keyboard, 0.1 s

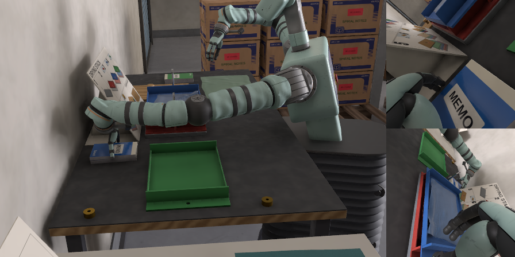R 74 426 1767, -17 99 -1, -51 -10 -85, 27, tips 12 20 104, 18 59 105, 4 60 105. L -281 603 1252, 0 100 0, 7 0 -100, 81, tips 13 24 95, 18 -102 96, 3 -103 98. Base. Camera 1444, -1 39 92, 100 3 0

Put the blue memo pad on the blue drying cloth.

-
